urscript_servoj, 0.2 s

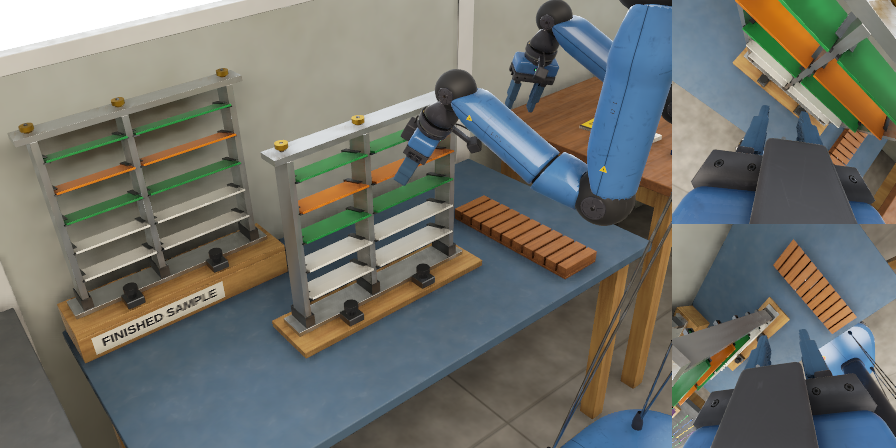R joints -17 15 107 -2 -105 52, 547 -81 431, 30 5 -95, -55 -81 -21, 42. L joints 14 -2 123 -1 -91 16, 494 322 419, 48 14 -87, 48 -87 12, 42. Torso joints 839. Base. Camera -467 1139 1074, 71 -47 -52, -59 -81 -7
servoj([-0.2985, 0.2701, 1.8752, -0.0389, -1.8407, 0.8993]) # right
rq_move(140) # right
servoj([0.2413, -0.0324, 2.1499, -0.0201, -1.5954, 0.2856]) # left
rq_move(142) # left
set_torso([0.839])
set_base([0.000, 0.000, 0.0000])

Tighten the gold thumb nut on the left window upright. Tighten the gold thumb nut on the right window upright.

servoj([-0.3232, 0.3463, 1.8053, -0.0440, -1.8517, 0.6658]) # right
servoj([0.2912, 0.1358, 2.0529, -0.0452, -1.7136, 0.4380]) # left
set_base([0.000, 0.000, -0.0001])
